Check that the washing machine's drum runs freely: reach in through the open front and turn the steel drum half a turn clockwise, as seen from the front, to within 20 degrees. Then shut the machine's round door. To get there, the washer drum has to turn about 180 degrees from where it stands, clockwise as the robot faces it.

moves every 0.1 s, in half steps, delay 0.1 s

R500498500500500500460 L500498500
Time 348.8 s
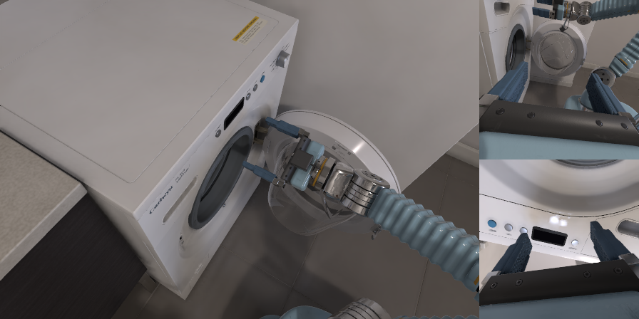C557 R517629346416507553454543422094e606602249 L486646235554507584584496446094e509601145

R502506500501498496460
R502520500502494488460
R502536500501488478460
R502550500501484470460
R504554501502482464460
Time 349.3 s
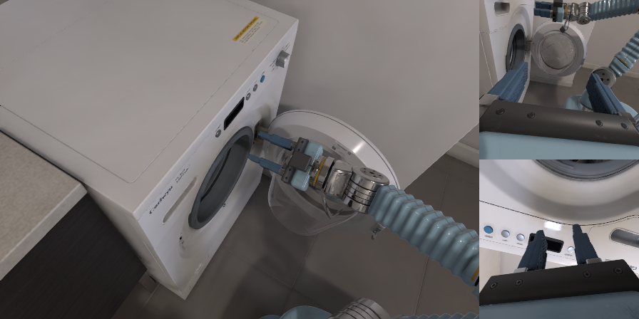C557 R517634346414515549462548420035e606602250 L486646235554507584584496446094e508601145

R508554501502484462472
R508552501502486460500 L502496498
R506550499504490460500
R506550499507492459500
R506550499509494459500
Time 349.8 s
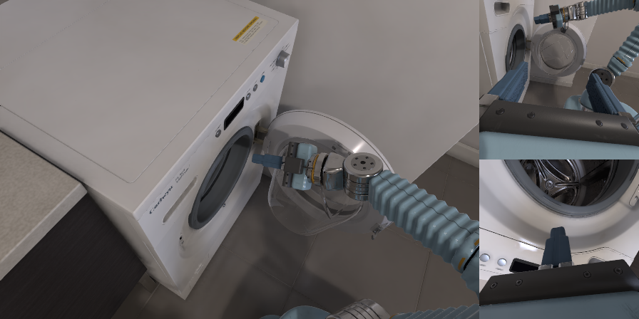C557 R518647346418540540488557419000e601600254 L486646235554507584584496446094e509601145

R504550499513496459500
R500550500518500462500
R498554502522502463500
R495558503524504465500
R491562509527504468500
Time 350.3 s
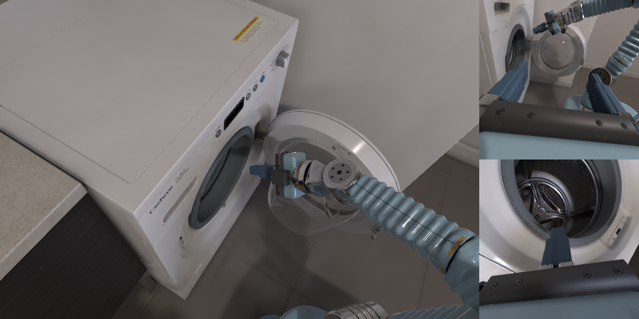C557 R518660346433558546509568427000e595598254 L486646235554507584584496446094e509601145

R487568518529506470500
R484568524528506476500
R482560525523504481500
R485542518516504488500
R492518511507502493500
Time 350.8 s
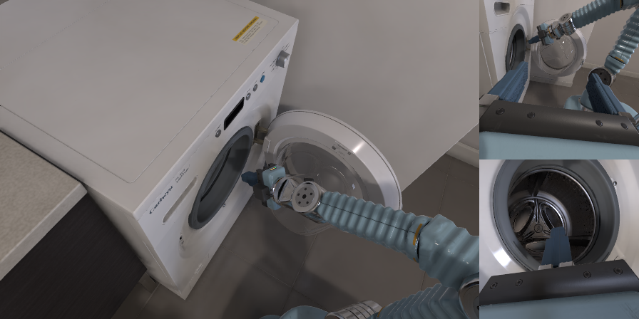C557 R514676351447559561522579442000e592598265 L486646235554507584584496446094e509601145

hold
hold
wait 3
R502494498
hold
hold
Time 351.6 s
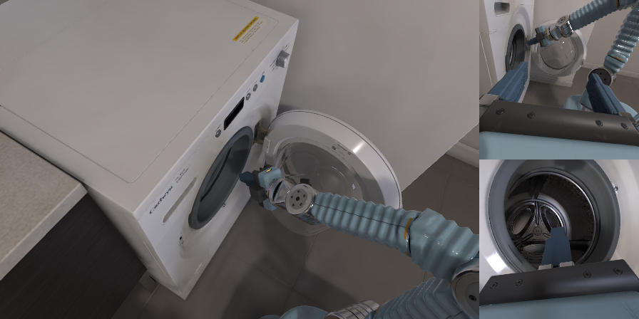C557 R514677352449559562523579443000e591598268 L486646235554507584584496446094e509601145

R500496498
hold
hold
R494516515507504497500
R485536532513510494500
R472562550520514489500
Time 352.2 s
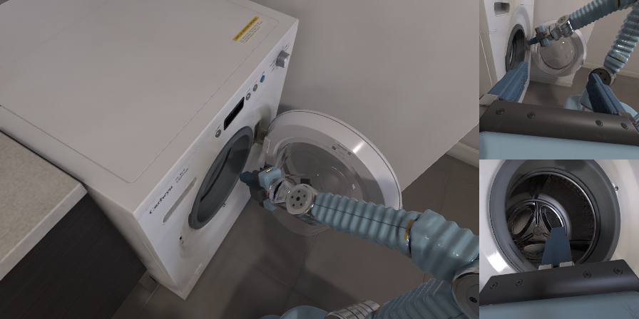C557 R514677352449559563523580444000e591598269 L486646235554507584584496446094e509601145

R466576559524514488500
R465588567529514486500
R466590572530514487500
R463582579531514483500
R460570587532514479500
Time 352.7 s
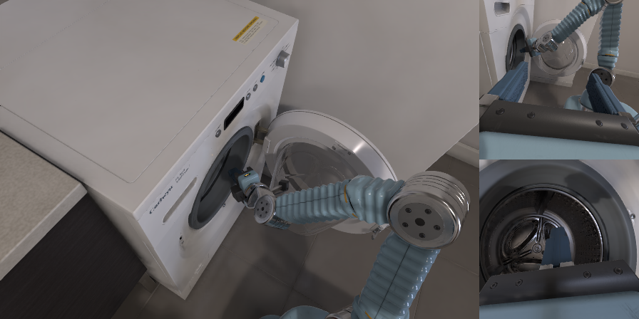C557 R506696367463550578526587457000e578607301 L486646235554507584584496446094e509601145

R455552594532514477500
R455536594532514475500
R455522592533514473500
R458512588533514473500e423582549
R457502582533512473500
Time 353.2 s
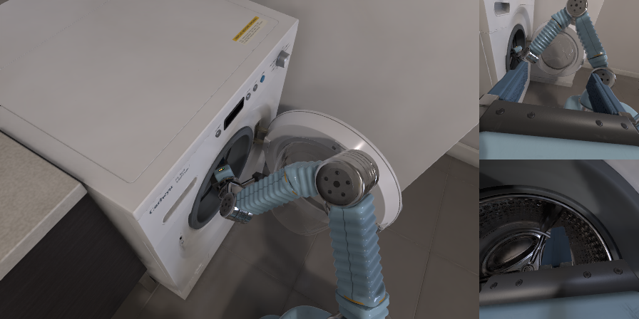C557 R496708388480534592539589475000e558627323 L486646235554507584584496446094e509601144

R457498578533510473500
R454492572535510473500
R454490570535510473500
R451488567537510473500
R449488569536508475500
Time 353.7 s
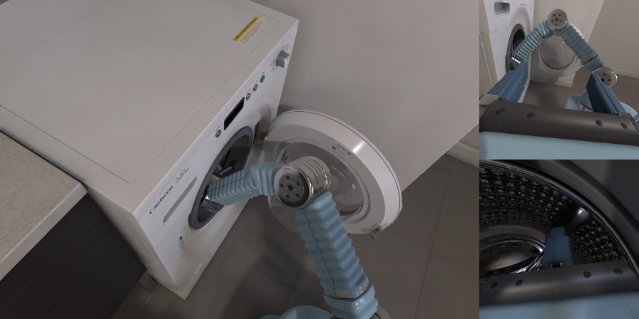C557 R485709406494512599557582494000e541644329 L486646235554507584584496446094e509601144

R445484578532506477500
R445478592527504480500
R449468601514502486500
R453460604502498490500
R459458593485494496500
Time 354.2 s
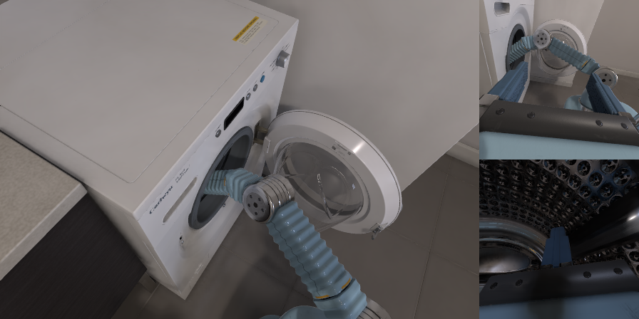C557 R473706426500490599570571508000e527666329 L486646235554507584584496446094e509601144

R463470579472490498500
R471490552468486499500
R479512527470486499500
R485530508474488500500
R488540500476492500500
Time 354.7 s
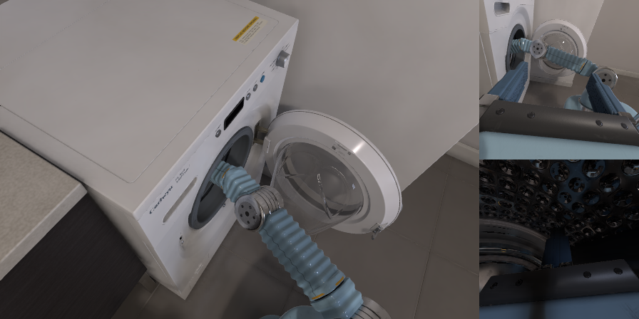C557 R465702442493508599572570499000e523677329 L486646235554507584584496446094e509601144

R489546494476492500500
R489550490478492500500
R490548486480492501500
R490548484480494501500
R487554480478494500500
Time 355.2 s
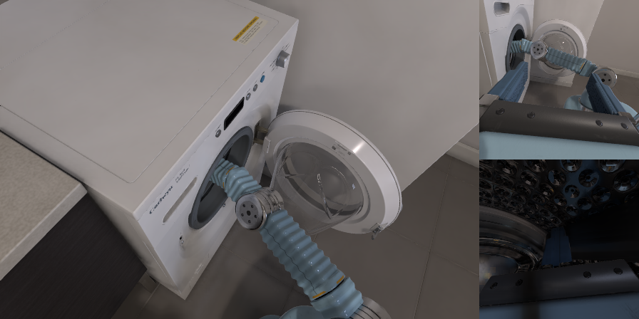C557 R462713441487526596572569491000e524679329 L486646235554507584584496446094e509601145

R483560477476492500500
R480560473475490502500
R477560466473490502500
R470560457471488503500
R465562450469488503500
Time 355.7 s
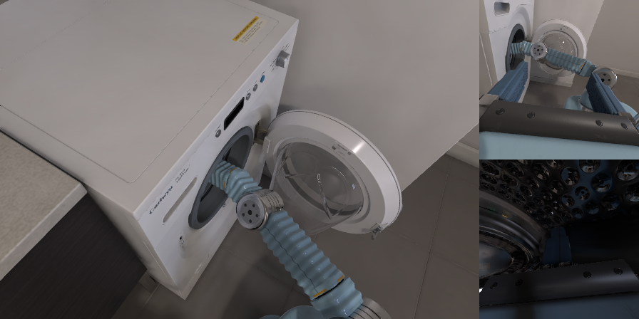C557 R457727436481544588572567483000e525682330 L486646235554507584584496446094e509601145

R460558447469486505500
R456552444470484507500
R455544442470484509500
R454540436470482509500
R452532434470482509500
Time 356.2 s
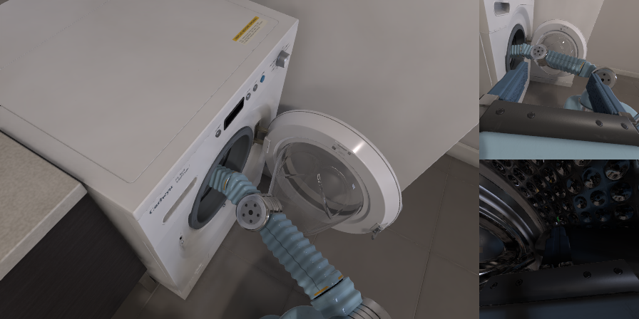C557 R448741423469563571572565474000e524685329 L486646235554507584584496446094e509601145

R450526431472482512500
R448518431471482514500
R447512429473480514500
R445504428473480516500
R445496428475480516500
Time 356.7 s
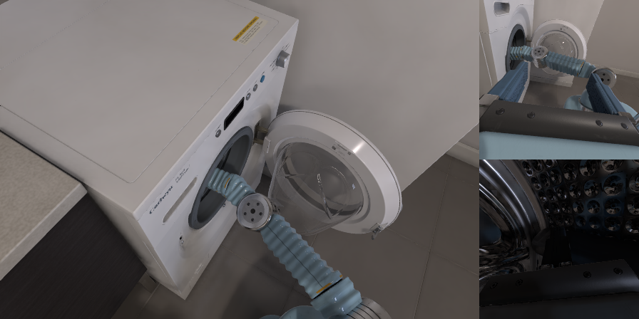C557 R436748408453573550570565470000e524688329 L486646235554507584584496446094e509601145

R447490427475480518500
R447482427477478519500
R449476429476478521500
R450468431476480523500
R452462432476480523500
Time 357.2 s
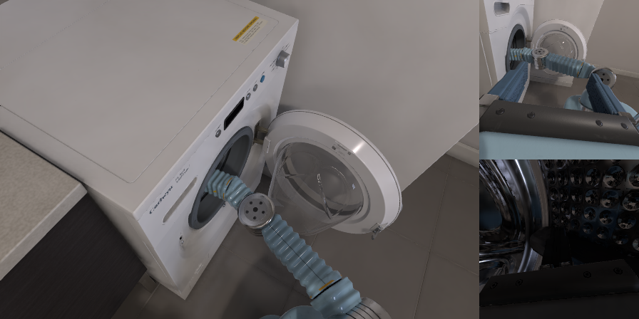C557 R423745391436573526566568468000e524689329 L486646235554507584584496446094e509601145

R456454434478480525500
R457446437480480525500
R461442439480482525500
R464436444480482525500
R470432449480484525500
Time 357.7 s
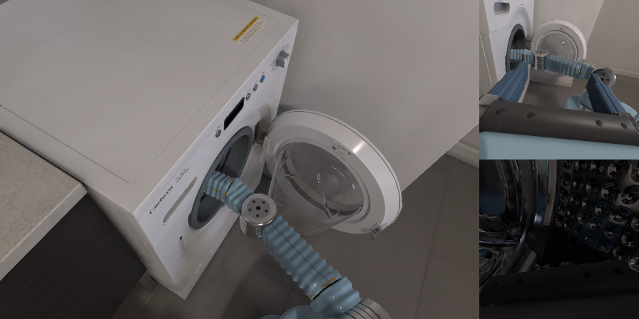C557 R413735376421561502557574465000e524691329 L486646235554507584584496446094e509601144

R473426453482484525500
R478424458482486525500
R482422463484486526500
R487424470484488524500
R490428474486490522500
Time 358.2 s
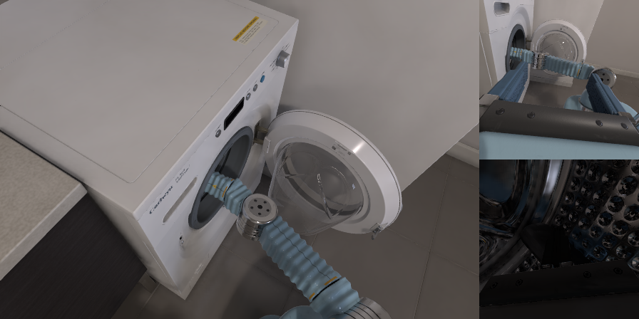C557 R406719365411543483546579459000e523691328 L486646235554507584584496446094e509601144

R493430479489492520500
R496432485489494520500
R498434489489496518500
R501436492489496517500
R503438494492496515500
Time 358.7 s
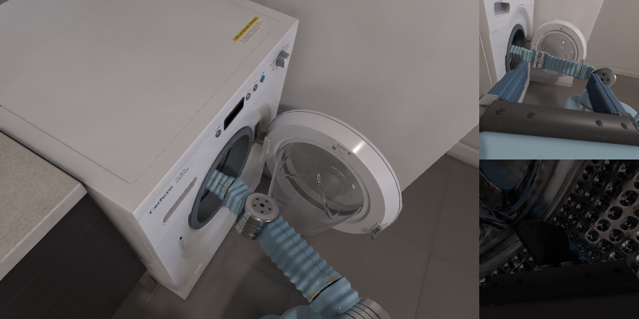C557 R404703361407526474535581454000e523689328 L486646235554507584584496446094e509601144

R503440496494498513500
R502442498494498511500
R502448498494500509500
R500456498497500508500 L500498498
R500464498499500506500
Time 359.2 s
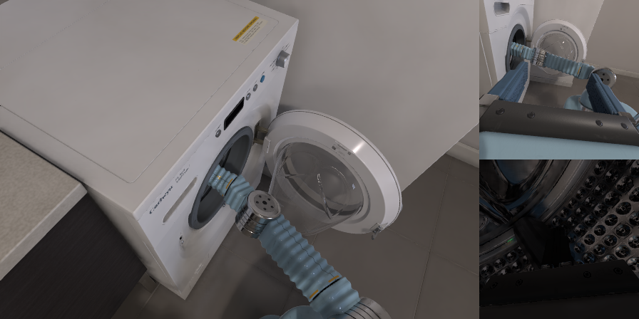C557 R405691362405515472528581449000e523687329 L486646235554507584584496446094e509601145

R500470498499500504500
R500476498
R502484500498500502500
R502492502
hold
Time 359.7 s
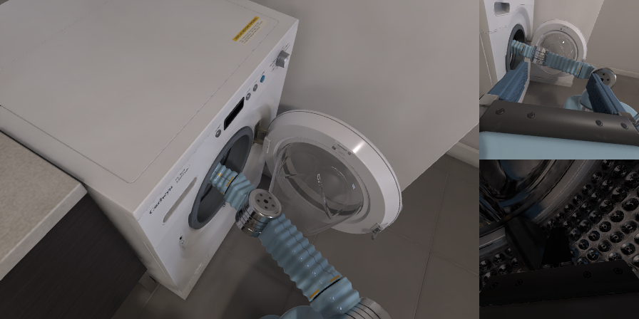C557 R405685362405511471525581448000e523685329 L486646235554507584584496446094e509601145

hold
hold
R502506512501508496500
R502516529500514490500
R503530547501522482500
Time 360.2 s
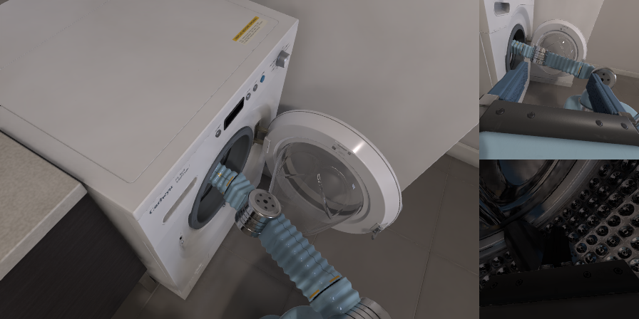C557 R405686363404512474525581447000e523685329 L486646235554507584584496446094e509601145

R503540555500528476500
R506548564502532474500
R508550564502534474500
R511552560504532472500
R517554557504532472500
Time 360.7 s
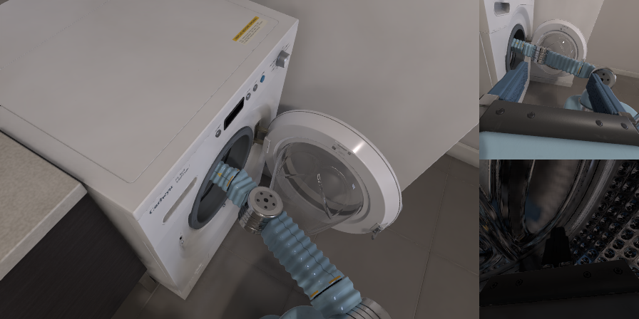C557 R406697377405531496527576441000e525683330 L486646235554507584584496446094e509601145

R523556558507532471500
R529562557507532471500
R535560558509532471500
R543560558511532471500
R548558556513530470500
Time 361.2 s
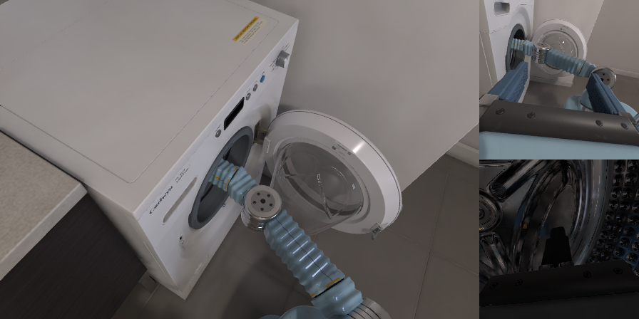C557 R412712391417551521529573438000e525681330 L486646235554507584584496446094e509601145

R552554557513530470500
R552552555515530472500
R556548556517530472500
R555544551519528473500
R555540551521528473500
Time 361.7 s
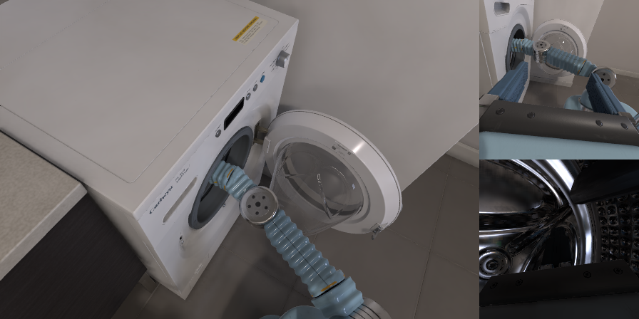C557 R424725404438564546531573439000e525679330 L486646235554507584584496446094e509601145

R553536549524526476500
R550530544526524476500
R550524542530524476500e480508485
R549518536532522479500e480506485 Le496500501
R550512532534520479500e487502490
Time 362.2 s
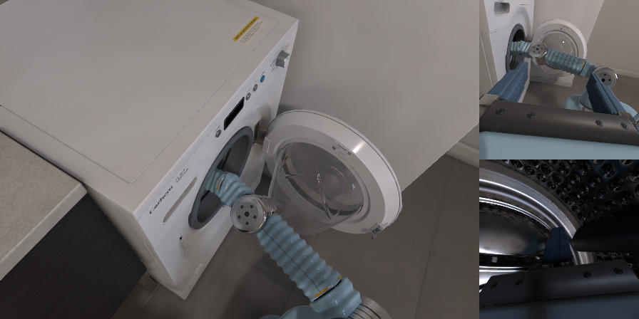C557 R436733416462562569534579448000e521681327 L486646235554507584584496446094e509601145

R548506528534516479500e493502493
R551500522535512481500e496488497 Le498500502
R552492516537508482500e502474500
R560484507539502482500e509456508
R563476496538498480500e523442510
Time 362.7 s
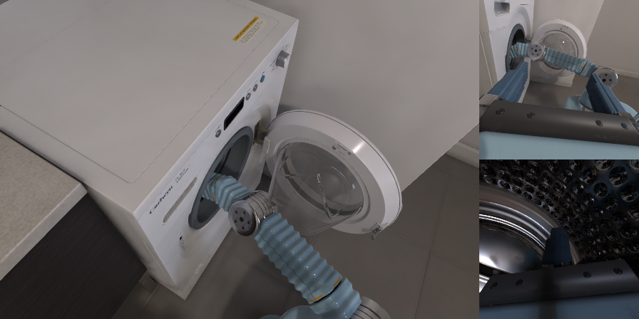C557 R448734422478543588543585469000e519678326 L486646235554507584584496446094e509601145

R571464475534492479500e529418511
R574454455529488480500
R573444435523486483500
R569438424514484488500
R566434417506484491500
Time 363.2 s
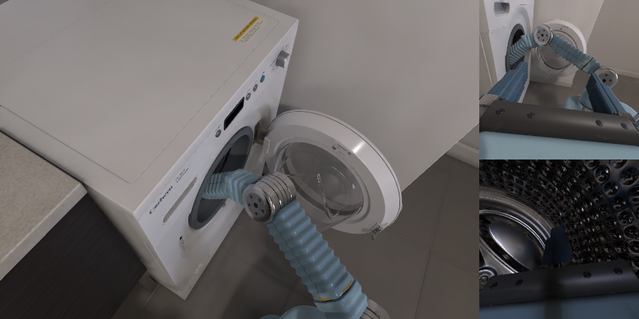C557 R465725413475524594557582494000e527658327 L486646235554507584584496446094e509601144

R564434417499484494500
R562432417495484495500
R560430418492484497500
R560428418492484499500
R560426418492484499500
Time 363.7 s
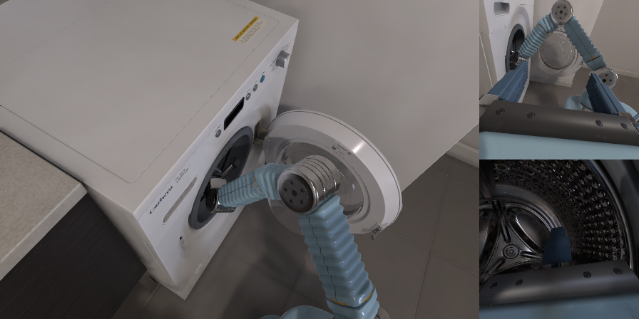C557 R480710394463527589561579501000e543632322 L486646235554507584584496446094e509601145

R560426418492484499500
R558424418490484496500
R557422420490484496500
R553420421490484496500
R552414425488484496500
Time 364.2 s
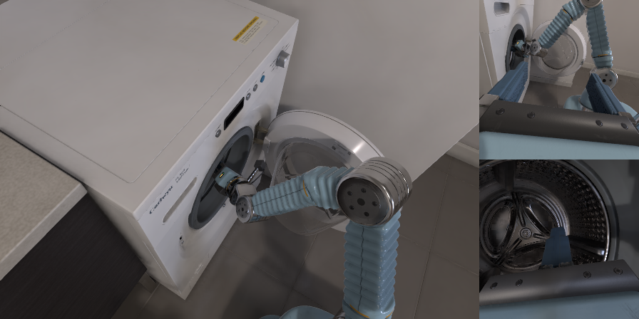C557 R494693375453533582562578504000e564612308 L486646235554507584584496446094e509601145

R550410429488484496500
R554406438487484494500
R561406445487484494500
R569408458485484492500
R580412468483484491500
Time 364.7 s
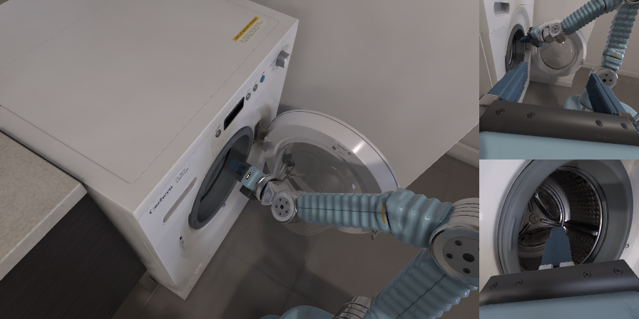C557 R508674360445543572564576504000e590601283 L486646235554507584584496446094e509601145

R586414479481486491500
R591414488481486491500
R594416497483488491500e496496410
R595418503485490492500e499502441
R596420507487492494500e502502464
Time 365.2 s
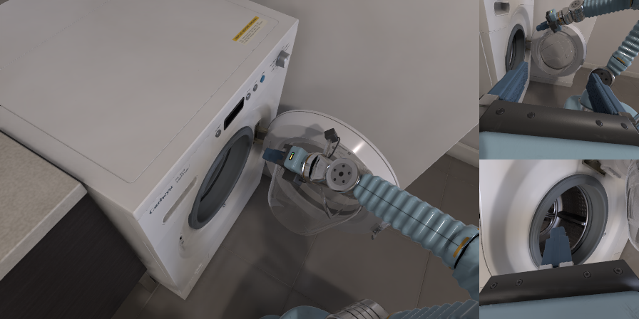C557 R529655356442556559569572500000e599599256 L486646235554507584584496446094e509601145

R597420511488492496500e500502478
R597422513492494497500
R599424516494494499500
R600428518494494501500
R604436521
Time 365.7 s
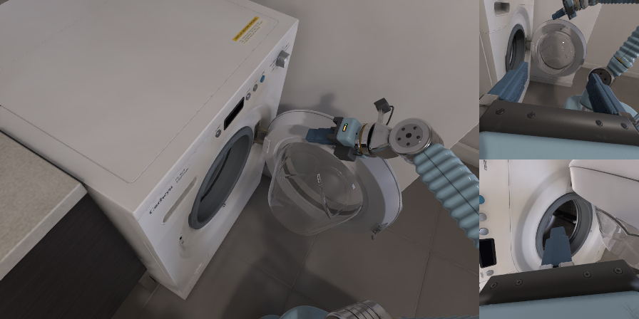C557 R552639359441562552571570498000e600600250 L486646235554507584584496446094e509601145

R610452524496496501500
R613468526497496504500
R615488526497496504500
R616506525497496504500
R606534519493496503500
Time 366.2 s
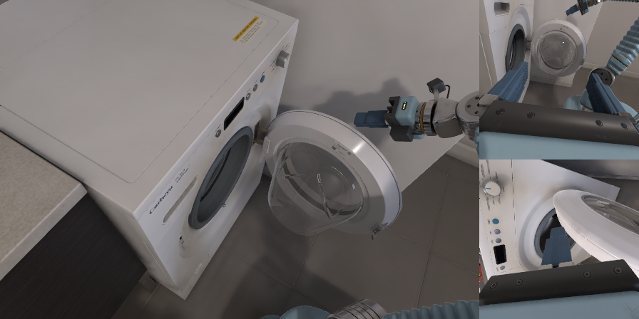C557 R579632365438563547570571497000e603601257 L486646235554507584584496446094e509601145

R597558511491494503500
R579578500487492504500
R561588487485492504500
R532578475485492504500
R511556469488492502500
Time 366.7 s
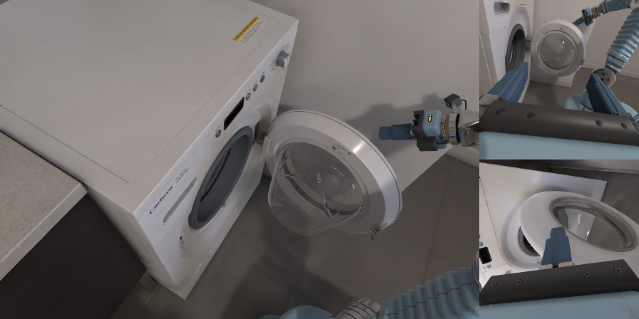C557 R599648366434565538568573494000e604602270 L486646235554507584584496446094e509601145

R500528478492494501500
R500510490
hold
hold
hold
R489506482496496501500
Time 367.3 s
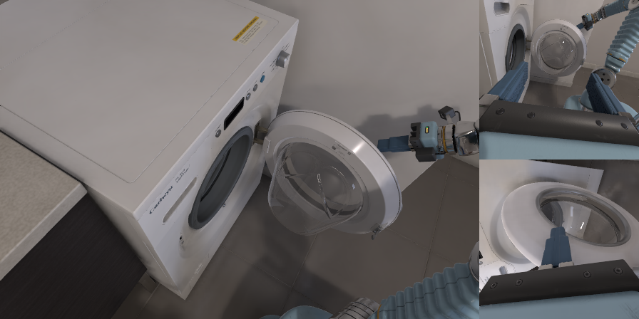C557 R599654362432566533567573492000e604602272 L486646235554507584584496446094e509601145

R479516466491492503500
R469516453489490504500
R462508449489490504500
R449502439489488504500
R438498431489488504500e504498448
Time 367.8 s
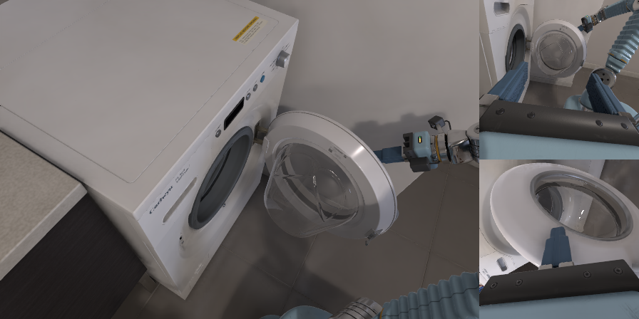C557 R593657354429566524566575491000e605602268 L486646235554507584584496446094e509601145

R423498423487486504500
R412498419485486504500
R401498423485486504500
R396498431488488502500
R390498440489488502500
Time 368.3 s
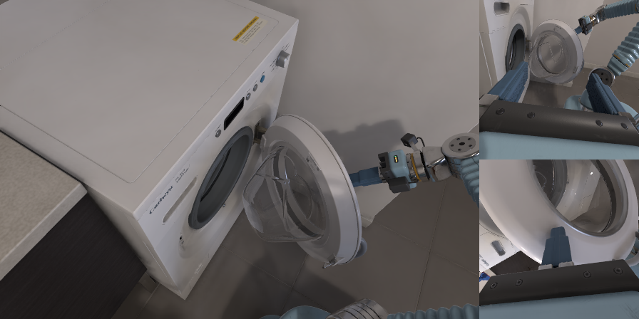C557 R573657336425566510565575490000e606602255 L486646235554507584584496446094e509601145

R387498448489490502500
R381498457491490503500
R380498467493492503500
R378498477495494503500
R377498484495496503500
